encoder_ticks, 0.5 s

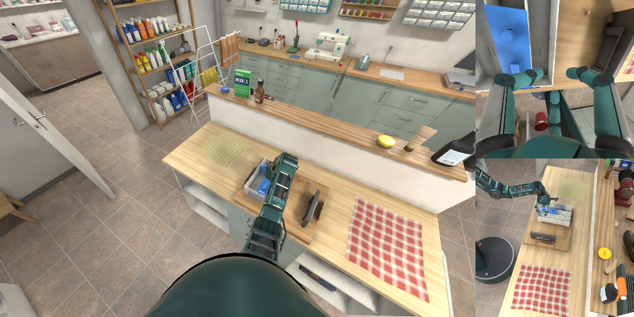R joints 24 32 74 19 -83 124, 552 -207 144, -9 -22 -97, -85 -49 19, 45, tips 0 -31 153, 27 15 152, -27 15 152. Torso joints 836. Base. Camera 108 -2 869, 66 -2 -75, -3 -100 0
2319,2416,2891,2266,1101,3461,45,0,-31,153,27,15,152,-27,15,152,836,0,0,2048

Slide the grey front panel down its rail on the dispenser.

2368,2385,2940,2306,1017,3193,45,0,-31,152,26,16,152,-26,16,152,836,0,0,2048
